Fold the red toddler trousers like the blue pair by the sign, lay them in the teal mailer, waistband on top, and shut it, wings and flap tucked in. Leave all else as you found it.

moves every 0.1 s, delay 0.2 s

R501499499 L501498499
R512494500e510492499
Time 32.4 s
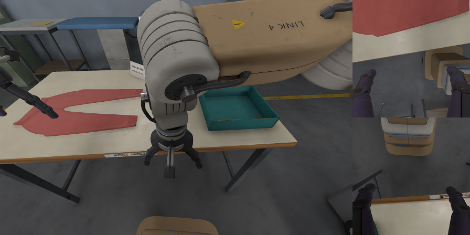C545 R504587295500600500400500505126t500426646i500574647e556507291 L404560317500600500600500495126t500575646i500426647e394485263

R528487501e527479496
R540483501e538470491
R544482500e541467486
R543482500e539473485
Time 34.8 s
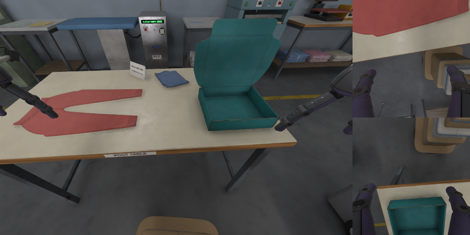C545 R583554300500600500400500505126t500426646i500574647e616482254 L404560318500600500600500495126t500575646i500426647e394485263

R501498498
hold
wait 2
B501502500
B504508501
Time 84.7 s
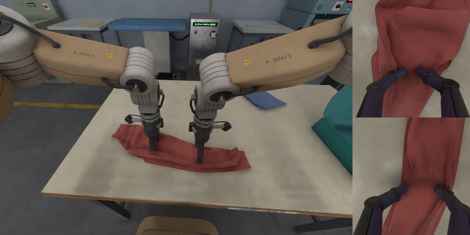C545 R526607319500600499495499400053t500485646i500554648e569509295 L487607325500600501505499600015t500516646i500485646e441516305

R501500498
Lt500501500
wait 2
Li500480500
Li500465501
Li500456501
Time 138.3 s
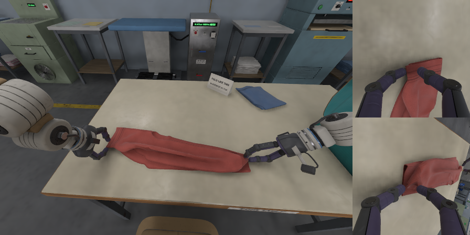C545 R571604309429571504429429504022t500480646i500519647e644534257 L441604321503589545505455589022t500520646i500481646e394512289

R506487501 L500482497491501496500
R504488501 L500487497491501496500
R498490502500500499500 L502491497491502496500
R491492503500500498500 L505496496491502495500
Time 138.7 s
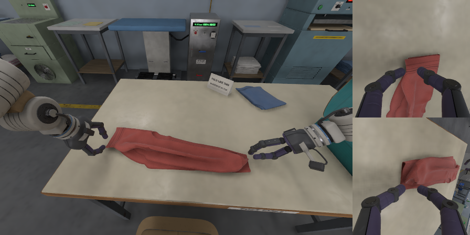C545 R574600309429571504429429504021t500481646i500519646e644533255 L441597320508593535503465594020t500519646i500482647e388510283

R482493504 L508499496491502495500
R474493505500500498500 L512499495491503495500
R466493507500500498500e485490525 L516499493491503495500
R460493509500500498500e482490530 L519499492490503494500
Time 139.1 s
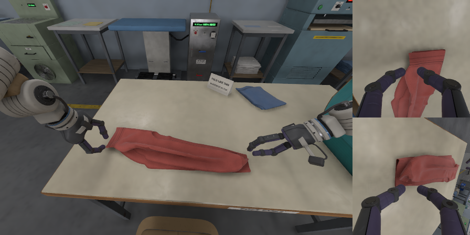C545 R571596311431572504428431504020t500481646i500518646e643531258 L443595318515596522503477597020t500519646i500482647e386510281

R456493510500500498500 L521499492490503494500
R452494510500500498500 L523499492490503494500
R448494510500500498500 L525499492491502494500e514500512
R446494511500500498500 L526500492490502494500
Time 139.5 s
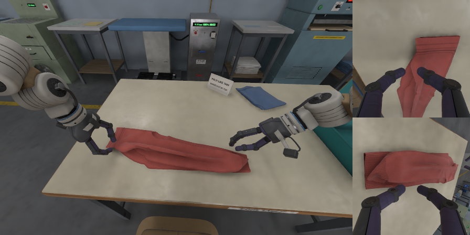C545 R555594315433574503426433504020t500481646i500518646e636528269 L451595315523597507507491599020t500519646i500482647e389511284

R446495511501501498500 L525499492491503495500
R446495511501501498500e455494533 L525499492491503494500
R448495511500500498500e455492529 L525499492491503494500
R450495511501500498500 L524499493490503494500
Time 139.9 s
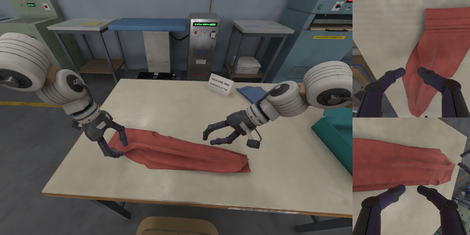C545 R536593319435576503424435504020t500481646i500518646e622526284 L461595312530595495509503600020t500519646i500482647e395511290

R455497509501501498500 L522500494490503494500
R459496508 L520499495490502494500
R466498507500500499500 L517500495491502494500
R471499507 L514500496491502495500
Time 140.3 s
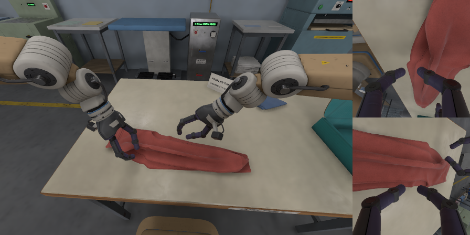C545 R512591324438579503421438504020t500481646i500518646e603523295 L473595309538590478515517597020t500519646i500482647e401514294

R476503505 L510501497495502497500
R478506505501501500500 L509503498
R479508504 L508505498
R481510504 L507507498
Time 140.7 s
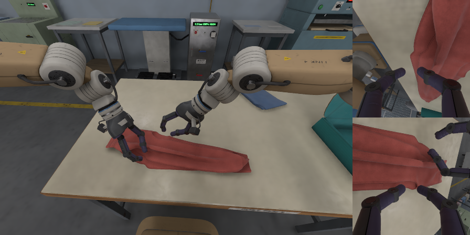C545 R499592327439580502421439504020t500481646i500518646e590523298 L479595307543584467520527594020t500519646i500482647e404518298

R483512504e479507503 L505509499
R485512503 L504509499
R491506501 L503505499500500500500
hold
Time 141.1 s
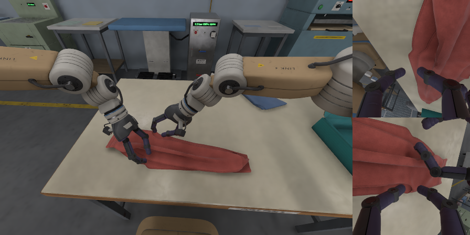C545 R490597329440580503420440505020t500481646i500518646e580527300 L481599307543584467520527594020t500519646i500482647e407520299

hold
hold
R501499499
hold
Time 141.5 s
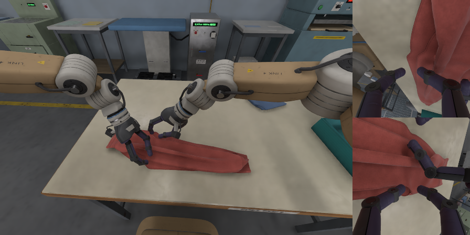C545 R488599330440580503421439505020t500481646i500518646e578528300 L482601307543584467520527594020t500519646i500482647e407521300

R502499499 L501499499
R503499499
hold
hold
L501498499
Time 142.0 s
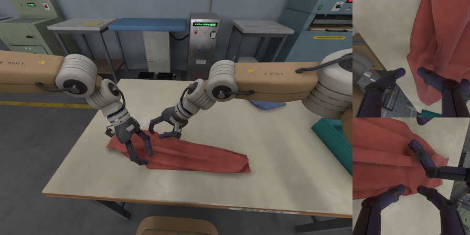C545 R488599330440580504421439505020t500481646i500518646e578528300 L482601307543584467520527594020t500519646i500482647e407521300

hold
R501500499 L501500499
R501502498 L501504499
R501505498 L502506498
R501507497 L502506498
R501508497 L501505498
R501508497 L501505499
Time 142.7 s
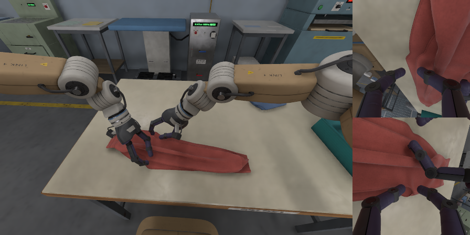C545 R488600330440580503421439505020t500481646i500518646e578529301 L482602307543584467520527594020t500519646i500482647e408522301

R501507497 L501504499
R501506497 L501504498
R501504498 L501503498
L502502498
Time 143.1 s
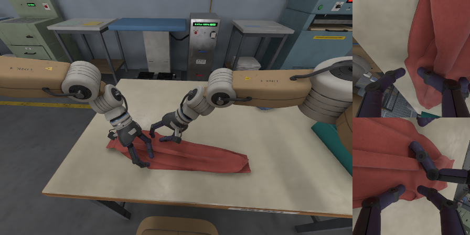C545 R488605329439580503421439505020t500481646i500518646e578532301 L483605307543584467520527594020t500519646i500482647e408524301

hold
Rt500497501 L501500497
L500500495
Rt500496502 L500500493t500501501
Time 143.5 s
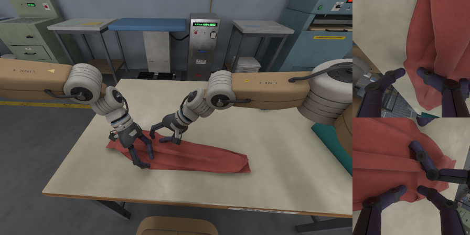C545 R489606329439580504421439504018t500484645i500518646e578532301 L483606307543584467520527594019t500518646i500482647e408525301

Rt500495502 L500499492
L500499491
Rt500495502 L500500492t500501501
Rt500494502 L500500492
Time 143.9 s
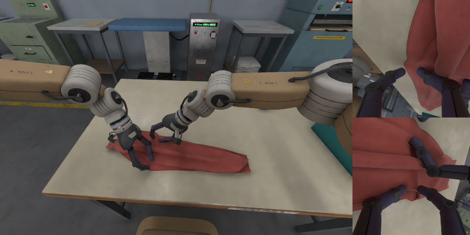C545 R489606329439580504421439504018t500484645i500518646e578532301 L483606305543584467520527594020t500518646i500482647e407525301

L500500492
Rt500494502 L500500492
Rt500493502 L500501492
L500501493
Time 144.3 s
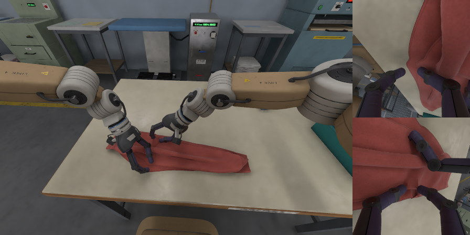C545 R488605329439579504421439504018t500483646i500518646e578532301 L483606303543584467520526594021t500519647i500482647e406525301

Rt500493502 L500501492
Rt500493502 L500501492t500499499
L500501492
Rt500492502 L500501493
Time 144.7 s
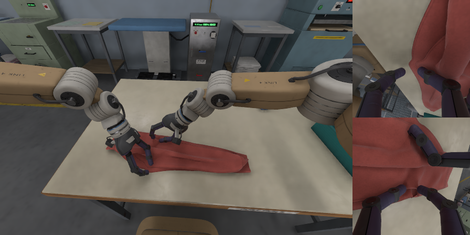C545 R488605329439579504421439504019t500483646i500518646e578532301 L482606301543584468520526594021t500520647i500482647e405525300

L500500494t500499500
hold
hold
R501502499 Lt500499500
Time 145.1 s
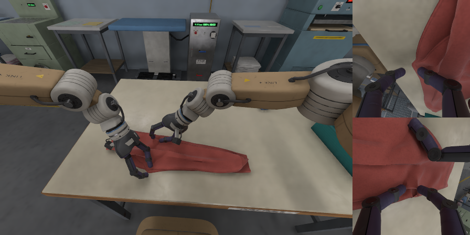C545 R488605329439579504421439504019t500482646i500518646e578532301 L482606299543584467520526594021t500519646i500482647e405525300

hold
R501498499t500492503 L500497497
R502491499 L500492497e500493499
R503486499 L499488498
R504483499 L498486499
R504484498t500502499 L497486499t500501500
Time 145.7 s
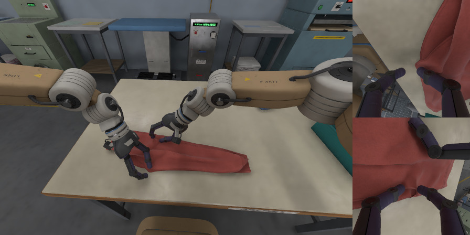C545 R489604329440580503421439505023t500479647i500518646e579531301 L482605298543584467520527594020t500518646i500482647e404524299

R505487498t500506498 L497488499
R504490498t500506498 L498490499
L499495499
R501498499t500502499
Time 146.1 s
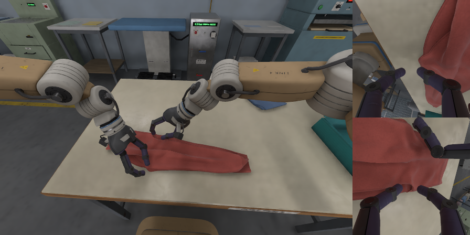C545 R490598329440580504421439505024t500477647i500518646e581528300 L481600298543584467520527594020t500519646i500482647e403521298

hold
L501499499
R503497498500500498500t500492500i500508500 L499497500501502501500t500507500i500493500
R507495497500500494500 L496493502504507502500
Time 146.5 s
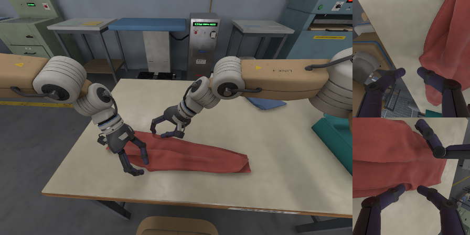C545 R490597329440580504421439505020t500481646i500518646e581527300 L480599298543584467520527594020t500519646i500482647e402520297

R511494496500500491500 L493490504506511503500
R515493495499500489500 L491489507506512504500
R520493494499500489500e493479495 L488489510506512505500
R524495493499500490500 L485490512506512504500
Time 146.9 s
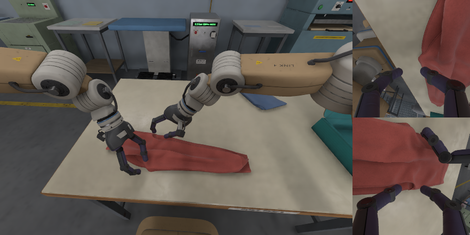C545 R493596328445584504416445505034t500474646i500525646e579524300 L478597299538586467527523593033t500525646i500476647e404517297

R527495491499500490500 L483490514506512504500
R529495491499499489500 L482490516506512504500
R532495491500500489500 L481491517506512505500
R534495489500500489500 L480491518507512505500
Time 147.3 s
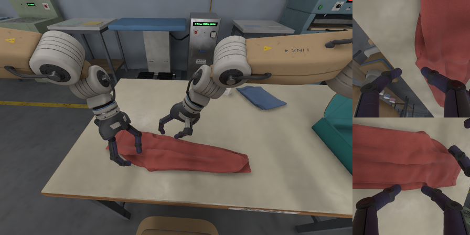C545 R503594325459591502409459505036t500473646i500526646e579515298 L472593305528591469542517589034t500526646i500475647e407510296

R535496488499500490500 L480492517507512504500e512483496
R536496489499500490500 L480492517506512504500e512485497
R536496489499500489500 L480493517506512505500e512487498
R535497489499500489500 L481495516507512505500e510492499
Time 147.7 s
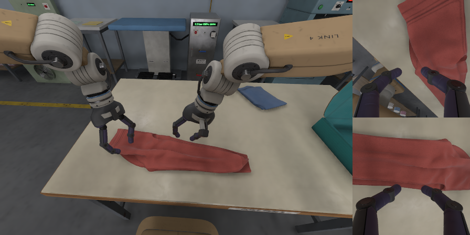C545 R517593322473596502404472505036t500473646i500526646e583510295 L463590312517595474556512582034t500526646i500475647e411503294

R535497489499500489500 L482496515507512504500e507497500
R534497489499500489500 L483496513506512504500e505499501
R533497489499500489500 L484497512506513503500
R531498490499500489500 L485498510505514502500
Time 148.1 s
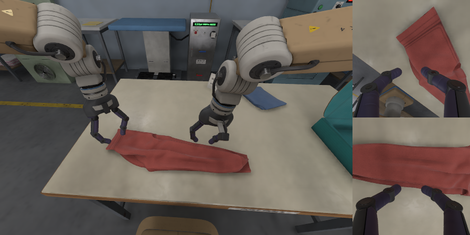C545 R532592318487599501401487506036t500473646i500526646e587505292 L454588320508598480569509571034t500526646i500475647e414500293

R528499491499500490500 L486499509504514501500e499503501
R525499491499500489500 L486499509504515500500e497505502
R522499492499500492500 L487499509503515499500
R520499492 L487499508503515499500
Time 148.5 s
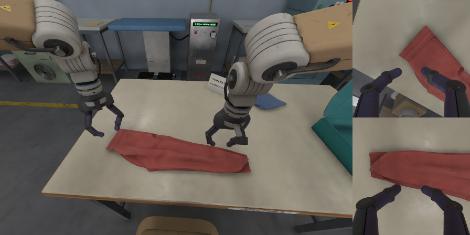C545 R544592314501600501400501506036t500473646i500526646e589502290 L448588325502599485581507559034t500526646i500475647e413499293

R520501493500500501500 L488499508504515500500
R519503493500500503500e522501494 L488498508504515500500e495503500
R518504493500500503500 L488498507504515500500e494505501
R517504494500500503500 L487499507503515499500
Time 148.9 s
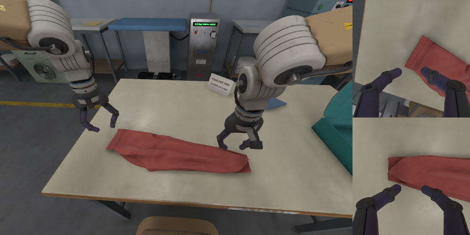C545 R553592311509600500401509506036t500473646i500526646e594501289 L442588329501599490592503540034t500526646i500475647e412499292

R516505494500500503500 L488499507503515499500
R516507494500500503500 L488498507504515500500
R515507494500500502500 L489498506504515500500e493504499
R514507494500500502500 L489499505504515499500e492506499
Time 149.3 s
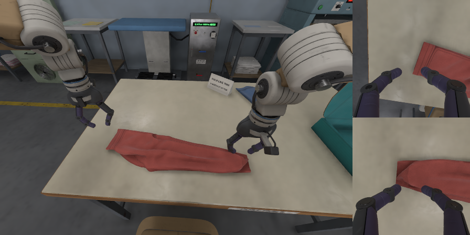C545 R561594309504600500400504506036t500473646i500526646e603502286 L436588333500600495599501516034t500526646i500475647e408500292

R510505495500500502500 L491499504503511499500e495504500
R505502497 L496498501501505500500
L500498499
hold
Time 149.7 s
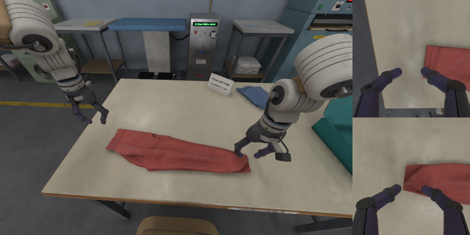C545 R567597307500600500400500506036t500473646i500526646e610504284 L431588336500600500600500496034t500526646i500475647e405501290

L500499499
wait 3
R499498499
hold
hold
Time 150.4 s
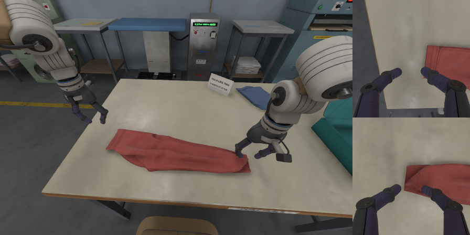C545 R567598307500600500400500506036t500473646i500526646e610505284 L431588336500600500600500495034t500526646i500475647e405501290

hold
R500503499
R498507500501500501500
R497510500501500502500
R497510500500500502500
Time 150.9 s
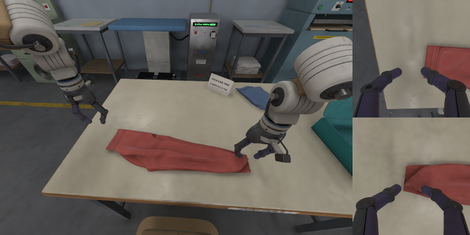C545 R567599307500600500400500506036t500473646i500526646e610505284 L431588336500600500600500495034t500526646i500475647e405501290

R498510500500500502500
R498510500500500502500
R499509500
R500508499501500501500
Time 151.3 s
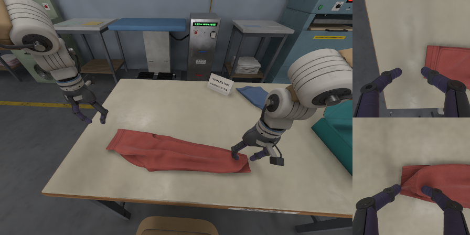C545 R565603308497600500400497506036t500473646i500526646e611508286 L431588336500600500600500495034t500526646i500475647e405501290

R500506499
R500505499
R500503499
R501502499
